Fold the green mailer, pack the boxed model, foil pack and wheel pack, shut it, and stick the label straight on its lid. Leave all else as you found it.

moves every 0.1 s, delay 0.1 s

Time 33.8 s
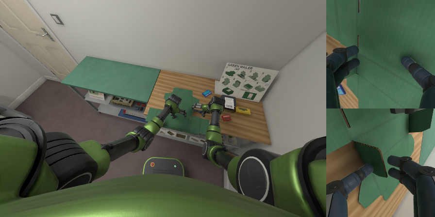C560 R572707370439571535435430529024t500479645i512520646m488520646e567649274 L540713356556583492418556512069t500543645i512457647m488457647e474642290

R494506502490490470500t500503500m500498500
R494505503490490470500t500501500i500499500
R495502503491492473500t500503499i500498499m500497499
R496501502492493477500t500509497i500492498m500492498 Lt500522498
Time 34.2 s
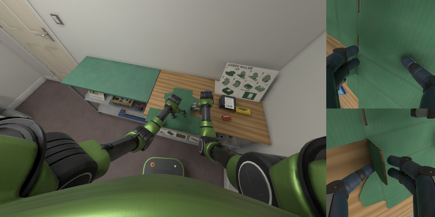C560 R571710370465592519412461527021t500481645i512519646m488518646e563647279 L540713356556583492418556512069t500543645i512457647m488457647e475642290

R497500501495495485500t500503501i500496501m500496501 Lt500523498
Rt500502501m500498501
Rt500500501i500500501m500499500
Rt500511496i500492497m500491497
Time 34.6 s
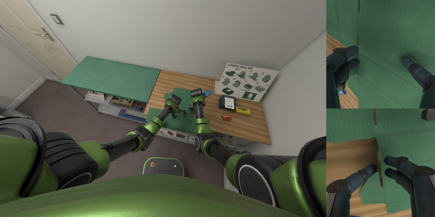C560 R570710371484598511404482522012t500485645i512515646m488514647e559646283 L541713356556583492418556512069t500543645i512457647m488457647e475642289

Rt500504500i500495500m500495500
Rt500502501
Rt500495502i500498501m500503501 Lt500523498
Ri500496500
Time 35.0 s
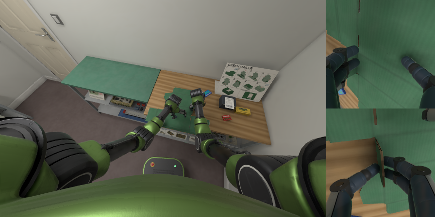C560 R570710371485598511404483522003t500489645i512510646m488509646e559646283 L540713356556583492418556512069t500543645i512457647m488457647e475642290

Ri500495500m500503500 Lt500524498
hold
Rt500506497i500497498m500495498
Rt500517492i500489494m500486495
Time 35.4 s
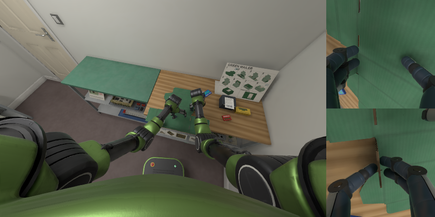C560 R570710371485598511404482522006t500486645i512506647m488512646e559646283 L540713356556583492418556512069t500544646i512457647m488457647e475642290

Rt500499501i500500501m500496501
Ri500502501m500499502 Lt500524497
Rt500505498i500494497m500498499
Rt500518490i500485492m500489493
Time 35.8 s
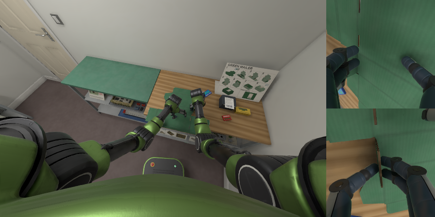C560 R570710371485598511404482522003t500487645i512507647m488507646e559646283 L541713356556583492418556512070t500544645i512457647m488457647e475642290

Rt500528484i500477488m500481489
R499499500t500525486
R498496495498500500500
R497494489496500501500t500523487i500478488
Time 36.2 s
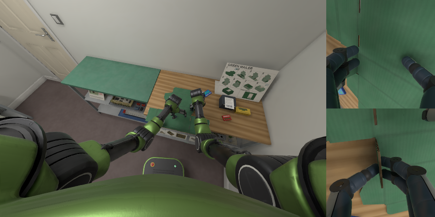C560 R570710370484598511404482522000t500491643i512505646m488505644e559646283 L541713356556583492418556512070t500544645i512457647m488457647e474642289

R496493484494500501500 Lt500524498
R495494481494500501500
R494496479493500501500
R494497478493500502500
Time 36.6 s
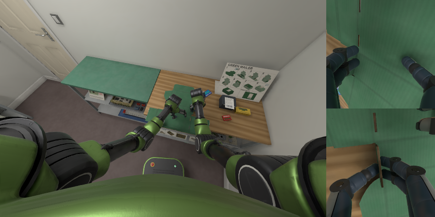C560 R569708367484598506404483523000t500491643i512505646m488505644e559646281 L540713356556583492418556512070t500544645i512457647m488457647e474642289

R494499479492500502500
R494502478492501502500i500476486m500484492
R493505479492504501500
R491509480492508501500
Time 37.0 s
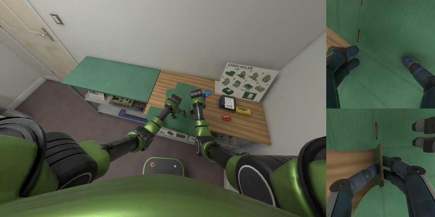C560 R568707361482598500405483525000t500491643i512506647m488504644e559647279 L540713356555583492418556512071t500545645i512457647m488457647e474642289

R488513481493514501500 Lt500523498
R487516483493518501500t500521489i500475484
R487519485495521503500 Lt500522498
R488521487498521504500t500520490i500476487m500481491
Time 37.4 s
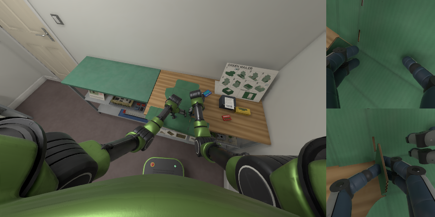C560 R565709356481598497411484542000t500495641i512507647m488507645e559647279 L540713357555583492418556512071t500545646i512457647m488457647e475642290

R491521490500518505500
R493520492500513504500 L498509500
R495518495501510504500 L498499496t500521498
R496519496501508504500 L497485491t500521498
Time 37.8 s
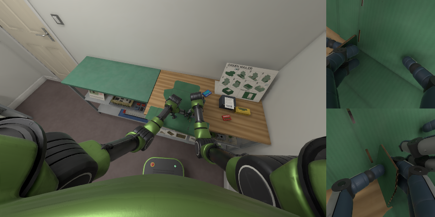C560 R562711354477597502421479557000t500499638i512511649m488509646e559648278 L541713357555583492418556512071t500545646i512457647m488457647e475642291

R497519496501508504500 L493466487499500497500m500499500
R497518497502507504500 L491449486499499495500t500509498
R498515498502505503500t500514494i500469484m500478489 L480439491499496491500t500484502i500506500m500505500
L466438498499493487500t500494501i500497500m500497500
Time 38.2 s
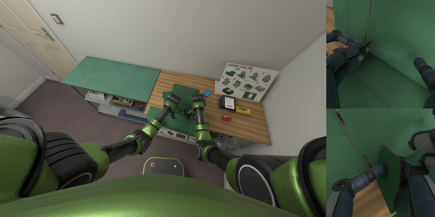C560 R561714352473596507428475564000t500499638i512514650m488509646e560649274 L539703353558581492420558512091t500565644i512457647m488457647e472645285

L450448505499490483500t500488501
L438462509499488481500t500493500i500494500m500494500
L428477510499487481500
L422487509500485480500i500498500
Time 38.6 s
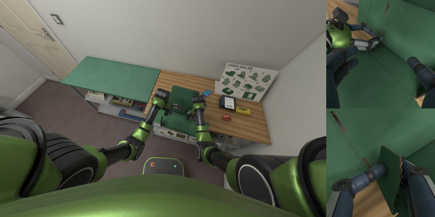C560 R561714352472595510430472565000t500499638i512514650m488509646e560650273 L522684354573568500432573502079t500551645i512454647m488454647e458651276

R500511500 L422501500501484480500t500499500
L427515488503483479500i500499500m500499500
L433532475504482479500i500499500m500499500
L439544468505481479500
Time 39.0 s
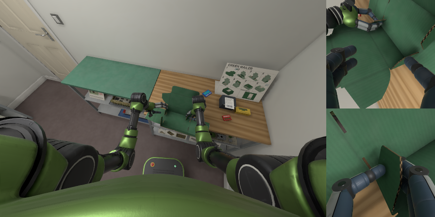C560 R561715352472595510430472566000t500499638i512514650m488509646e560650273 L499683354585551513449586493079t500549645i512453647m488453647e450653264

L448552467505482481500
L457555471505484484500
L465557475505487487500
L469560478505488489500
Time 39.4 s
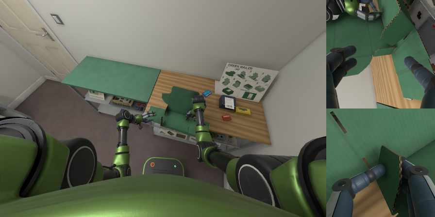C560 R561715352472595510430472565000t500499638i512514650m488509646e560650273 L480698345590529533473596490079t500549645i512453647m488453647e450654244

L475563481505489489500
L481564483505489490500
L489548489504492493500
hold
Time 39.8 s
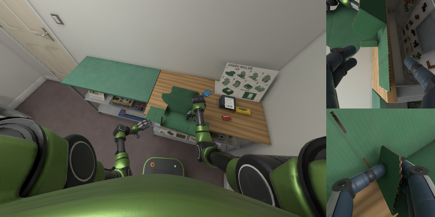C560 R561715352472595510430472565000t500499638i512514650m488509646e560650273 L470721337587512547490599494079t500549645i512453647m488453647e452654244

L499509499
hold
hold
hold
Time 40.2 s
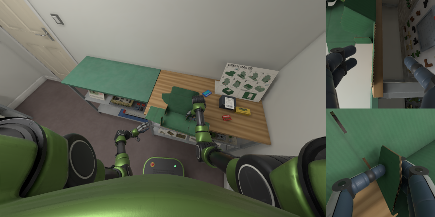C560 R561715352472595510430472565000t500499638i512514650m488509646e560650273 L469725336586510550491600496079t500549645i512453647m488453647e452654245

hold
hold
L502501502
hold
hold
